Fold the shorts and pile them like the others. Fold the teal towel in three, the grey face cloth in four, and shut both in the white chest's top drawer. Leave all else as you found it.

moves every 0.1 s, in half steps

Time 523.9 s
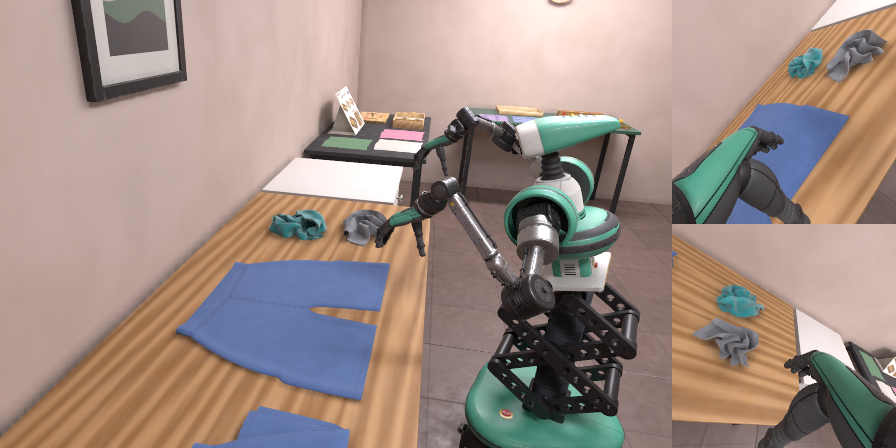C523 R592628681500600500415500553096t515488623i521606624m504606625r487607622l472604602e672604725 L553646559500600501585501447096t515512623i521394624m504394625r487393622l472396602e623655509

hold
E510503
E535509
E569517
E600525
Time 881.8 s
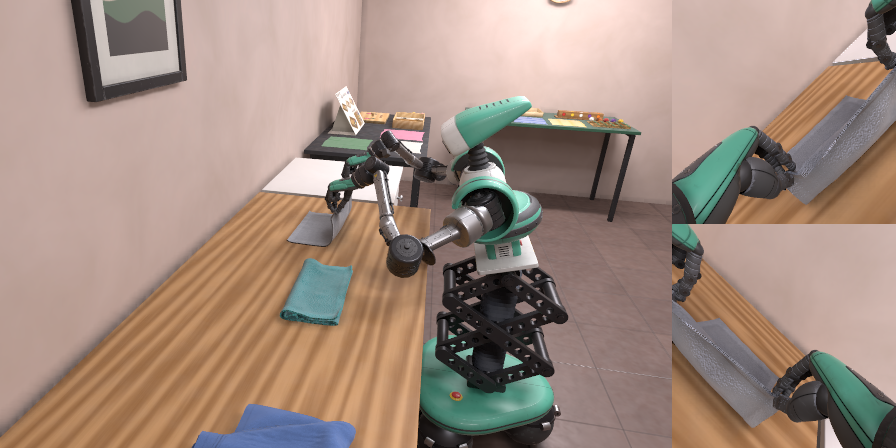C523 R521652705480598499402480499000t515539625i523551626m507551625r490543556l478541551e606651761 L508652644482598510588521458000t513462625i524448626m504448626r490457556l478458551e555653557

hold
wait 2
R490500502500500498500 L490498502498498498500
R480500502501502496500 L480498504497498495500
R472502504501502494500 L475500505496498493500
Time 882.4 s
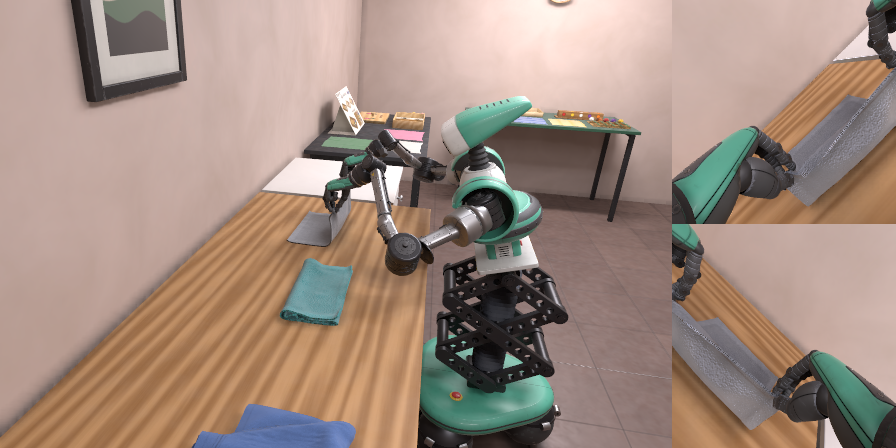C523 R519652705482598500402482499000t515539625i523551626m507551625r490543556l478541551e604651760 L506652645484598508589518459000t513462625i524448626m504448626r490457556l478458551e554653559

R472502504500502492500 L472502504496498493500
R472502504500502492500 L472502504496498493500
R472502504500502492500 L472498504496498493500
R470504504500502492500 L472500504496498493500
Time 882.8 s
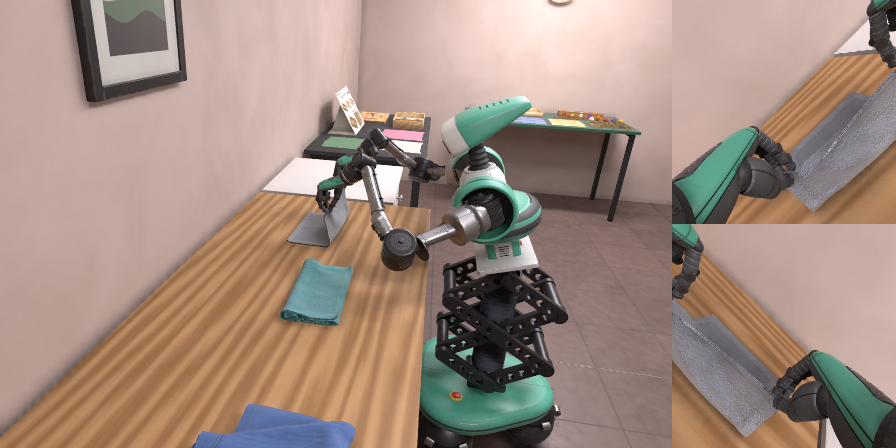C523 R513653706488599500401488501000t515539625i523551626m507551625r490543556l478541551e599650757 L500653646489599505591512460000t513462625i524448626m504448626r490457556l478458551e551652563

R471506506500502492500 L471500506496498493500
R471508506500502492500 L471502506496498493500
R471508506500502492500 L471502506496498493500
R470510504500502490500 L472506504496496491500
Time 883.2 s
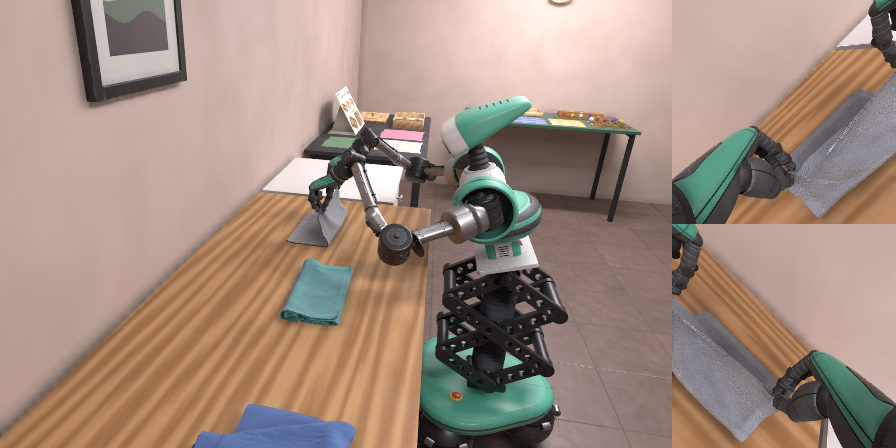C523 R507654707494600500400494502000t515539625i523551626m507551625r490543556l478541551e594649753 L494653647495600502592506461000t513462625i524448626m504448626r490457556l478458551e549650568

R470512504500502490500 L471508506496496491500
R470514504500502490500 L471514506496498491500
R471516506500502490500 L471516506496498491500
R471518506500502490500 L472520504496498491500
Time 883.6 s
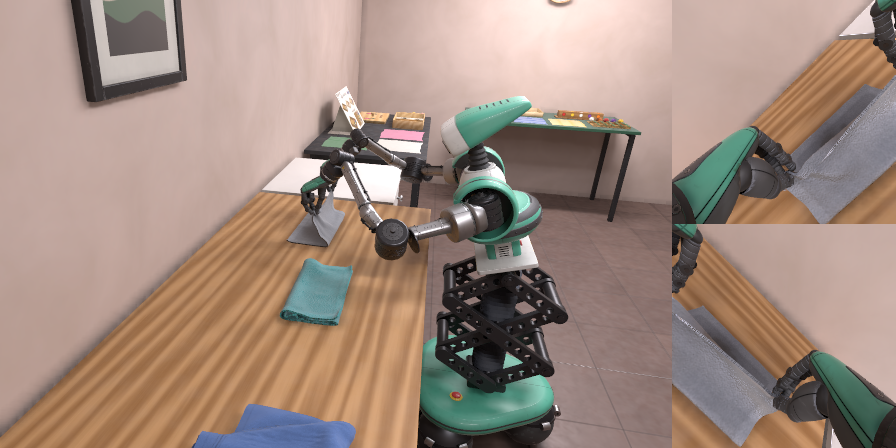C523 R502658708502600500400502503000t515539625i523551626m507551625r490543556l478541551e589648749 L489656648502600499593498462000t513462625i524448626m504448626r490457556l478458551e547648573

R471520506500502490500 L473522506496496491500
R472522504500502490500 L473524506496496491500
R472522504500502490500 L475524505496498491500
R473522506500502490500 L477524505496498491500
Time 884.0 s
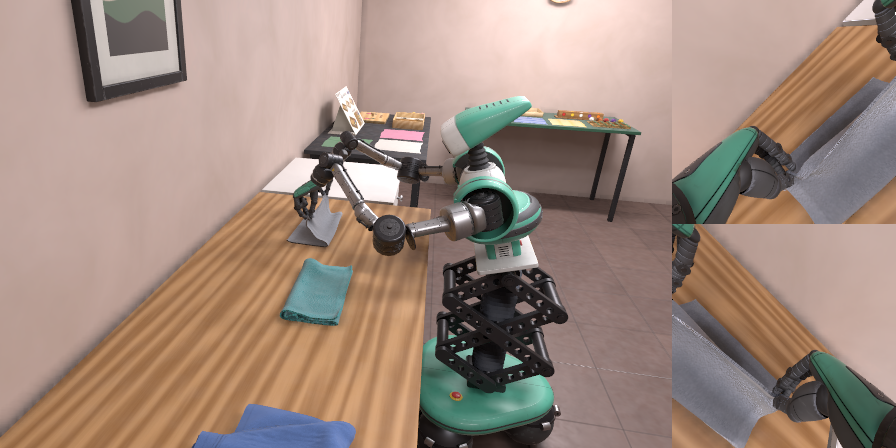C523 R497662709509600500401509505000t515539625i523551626m507551625r490543556l478541551e585647745 L484660649509600497593491464000t513462625i524448626m504449626r490457556l478458551e546647578

R475522505500502492500 L476522503496498493500
R476522503499502494500 L476522503496498493500
R478524503499502494500 L478524503497498495500
R478524503500500492500 L480524504497498495500
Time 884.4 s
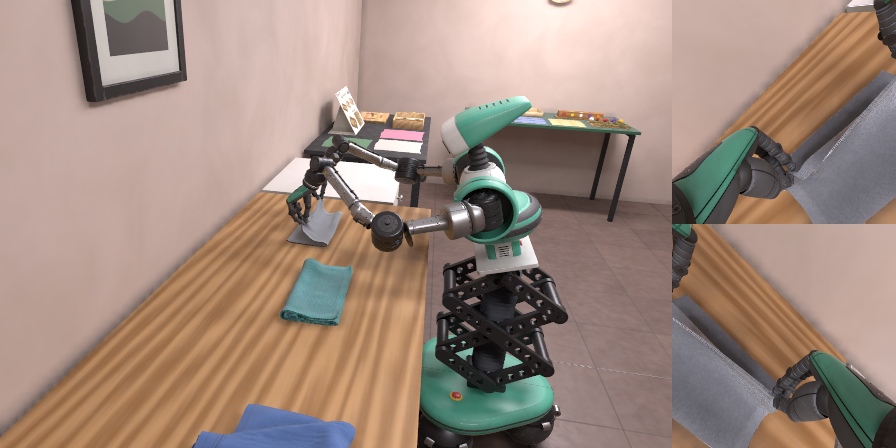C523 R491667710515599499401515506000t515539625i523551626m507551625r490543556l478541551e581647741 L479666650515599494593484466000t513462625i524448626m504449626r490457556l478458551e545647583

R478524505500500492500 L480524504497498495500
R480524502499500494500 L480524504499500494500
R482524504499502494500 L482526504499498494500
R484524503501502494500 L486524503497498495500
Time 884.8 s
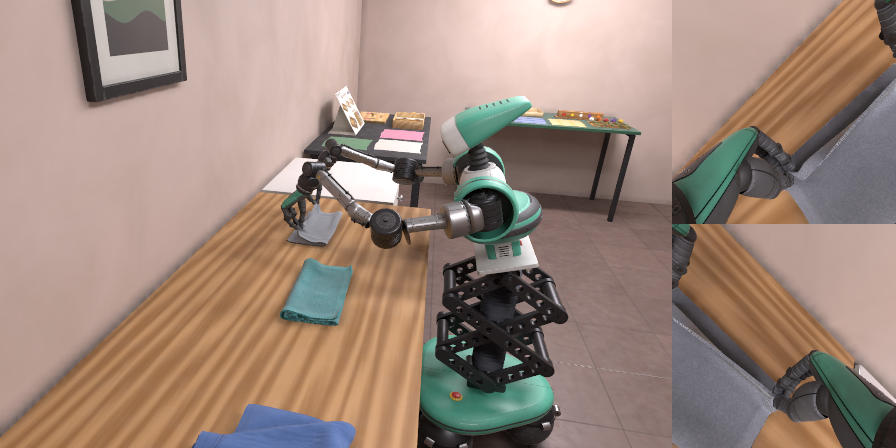C523 R488672711521598498402521506000t515539625i523551626m507551625r490543556l478541551e578646736 L475671651519598493592479467000t513462625i524448626m504449626r490457556l478458551e544646587

R484522503501502496500 L486522503497498495500
R486524501501502496500 L488522503
R488524503499502496500 L488524503499498496500
R490522500499500496500 L490524502499498496500
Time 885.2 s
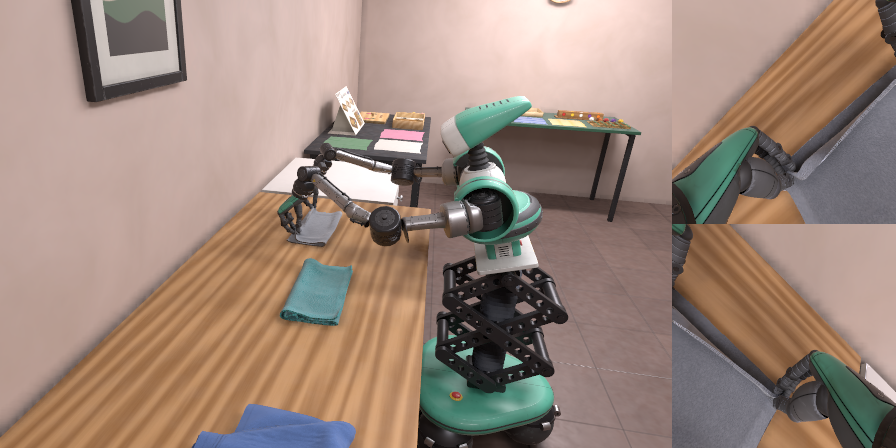C523 R485677712524597498403524507000t515539625i523551626m507551625r490543556l478541551e576646733 L473676651523597492592476469000t513462625i524448626m504449626r490457556l478458551e544646591

R490520502499500496500 L490520502499498496500
R494512501
L498502500
hold
